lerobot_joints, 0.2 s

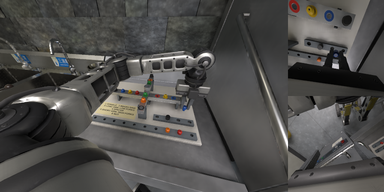R joints 154 75 -101 131 -41 116 -114, 210 -279 296, 0 0 -100, 0 100 0, 110. L joints 86 31 -79 93 -92 100 90, 467 116 108, -1 -1 -100, 47 -88 0, 17. Torso joints 299. Base. Head 40 38. Camera 106 56 414, 60 51 -62, 64 -77 0
{"right_j1.pos": 153.9, "right_j2.pos": 75.2, "right_j3.pos": -100.6, "right_j4.pos": 130.8, "right_j5.pos": -41.1, "right_j6.pos": 115.8, "right_j7.pos": -114.3, "right_grip.pos": 100, "left_j1.pos": 86.4, "left_j2.pos": 30.8, "left_j3.pos": -78.6, "left_j4.pos": 92.8, "left_j5.pos": -92.2, "left_j6.pos": 99.6, "left_j7.pos": 89.5, "left_grip.pos": 16, "t1.pos": 299.1, "forward.pos": 0.0, "left.pos": 0.0, "turn_left.pos": 0.0, "pan.pos": 40.1, "tilt.pos": 38.1}

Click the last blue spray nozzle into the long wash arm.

{"right_j1.pos": 153.9, "right_j2.pos": 75.2, "right_j3.pos": -100.6, "right_j4.pos": 130.8, "right_j5.pos": -41.2, "right_j6.pos": 115.7, "right_j7.pos": -114.3, "right_grip.pos": 100, "left_j1.pos": 87.4, "left_j2.pos": 33.0, "left_j3.pos": -78.3, "left_j4.pos": 86.3, "left_j5.pos": -92.7, "left_j6.pos": 100.0, "left_j7.pos": 80.7, "left_grip.pos": 0, "t1.pos": 299.1, "forward.pos": 0.0, "left.pos": 0.0, "turn_left.pos": 0.0, "pan.pos": 39.9, "tilt.pos": 38.0}
